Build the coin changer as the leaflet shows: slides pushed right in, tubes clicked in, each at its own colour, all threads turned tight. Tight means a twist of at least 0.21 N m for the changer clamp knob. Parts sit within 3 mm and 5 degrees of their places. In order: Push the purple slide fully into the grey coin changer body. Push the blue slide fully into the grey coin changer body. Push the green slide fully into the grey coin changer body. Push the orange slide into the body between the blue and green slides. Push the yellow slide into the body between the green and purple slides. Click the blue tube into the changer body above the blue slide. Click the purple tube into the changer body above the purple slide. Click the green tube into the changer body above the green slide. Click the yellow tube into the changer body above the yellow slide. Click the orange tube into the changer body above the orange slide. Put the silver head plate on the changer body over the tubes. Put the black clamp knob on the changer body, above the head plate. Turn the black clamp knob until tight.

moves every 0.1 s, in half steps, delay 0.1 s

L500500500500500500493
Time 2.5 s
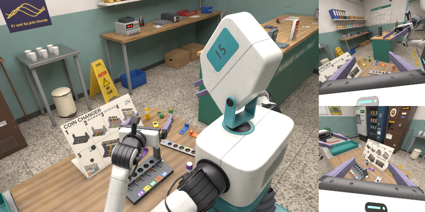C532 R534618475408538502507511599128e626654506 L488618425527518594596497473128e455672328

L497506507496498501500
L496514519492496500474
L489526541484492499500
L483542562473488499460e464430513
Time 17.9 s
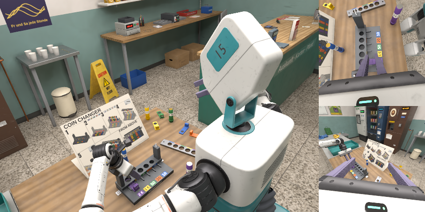C532 R534618474408538502507511599128e626654505 L463692420531588536577500436023e448648322

L518414553506458497521
L517414556507454497500
L517418556509454496500
L516424552507458497500
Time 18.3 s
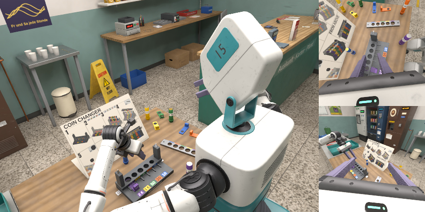C532 R534618475408538502507511599128e626654505 L467673432519586548593500464044e445645330

L515434546506466497500
L511452535506476497500
L506472521504486499500
L502488510502494500500
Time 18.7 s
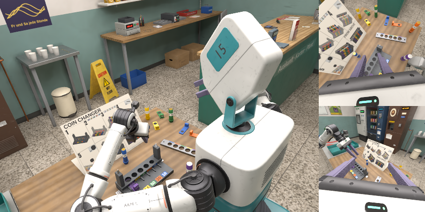C532 R534618475408538502507511599128e626654505 L469660441508583555599500486044e442641342

hold
hold
hold
B500500505
B500500518
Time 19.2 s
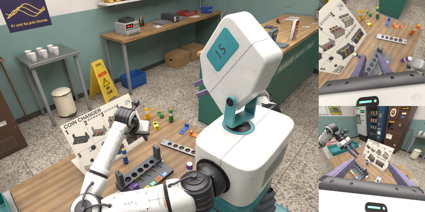C532 R534618475408538502507511599128e626654505 L469660442507583555599500487044e442640344

L500500498 B500500535
R498500498 B500500550
R498500498 L498500498 B500500558
B500500559
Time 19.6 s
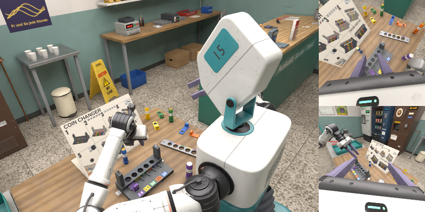C532 R526618471408538493497511599128e614654510 L464660432502583555600500497044e446640331

B500500552
B500500539
B500500522
L502500502
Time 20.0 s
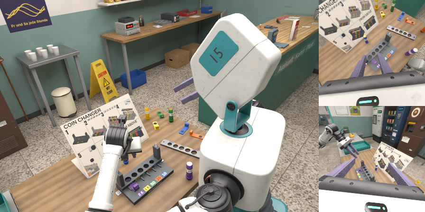C532 R512618462410538478481511598128e593654516 L457660414493583555599500512044e456640312

R502500502
L500500502
hold
hold
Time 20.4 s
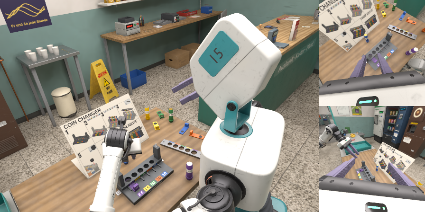C532 R512618462410538477480511597128e592654516 L457660413493583555599500514044e457640311

hold
R501506506502494498495 L495496493500498500500
R505516513503486493480 L489494484500494500500
R509530525504476487500 L475498466500488500500
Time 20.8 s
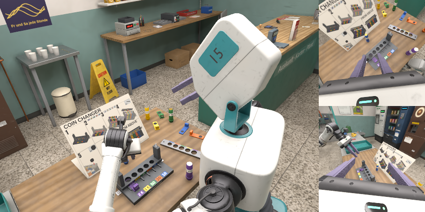C532 R512619463412539475477511597128e592655516 L456659412492583555599500515044e457640310

R515540536505466485466 L464502450500484498500
R516546542509458482500 L460504440500480498500
R518550543512454479490e504502499 L464504442498480500500
R518552541515454481500e522476508 L475504456498486500500
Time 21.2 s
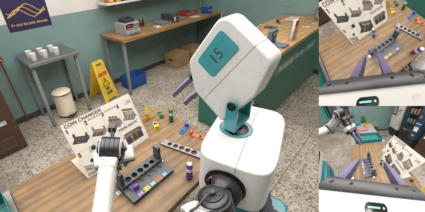C532 R515630472431553451448510585084e592662513 L448659399484583553596499529044e463639298

R520550539515454483492e527460513 L485502474498492500500
R520548539517454482500e509456515 L494500489
R518548539519454484493e492458514 L497500496
R516548540520454488500e488458512
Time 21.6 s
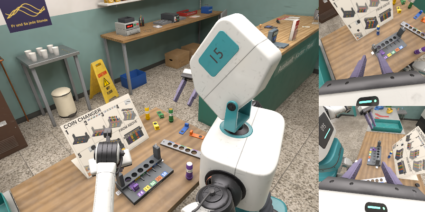C532 R519639480455566439425510566069e595656515 L446660396482584552595500533044e464639295

R518546539520456490494e481466510
R517544537521456492500e481460510
R513542536521456494494e496442511
R513542536524458495500e506432509
